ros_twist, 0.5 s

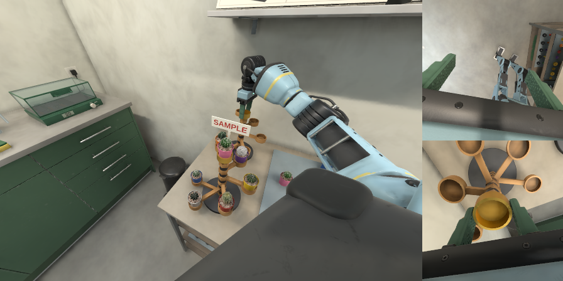R 577 -504 253, 0 0 -100, -33 94 0, 53. L 335 396 420, 0 0 -100, 26 -97 0, 110. Base. Head -32 40. Camera 151 -45 590, 65 -41 -64, -53 -85 0

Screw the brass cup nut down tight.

right_twist: {linear: {x: 0.000, y: 0.000, z: 0.000}, angular: {x: 0.01, y: 0.01, z: -0.08}}
right_gripper: {position: 0.068}
left_twist: {linear: {x: 0.000, y: 0.000, z: 0.000}, angular: {x: 0.00, y: 0.00, z: 0.00}}
left_gripper: {position: 0.110}
cmd_vel: {linear: {x: 0.000, y: 0.000}, angular: {z: 0.000}}
head: {pan: 0.00, tilt: 0.00}
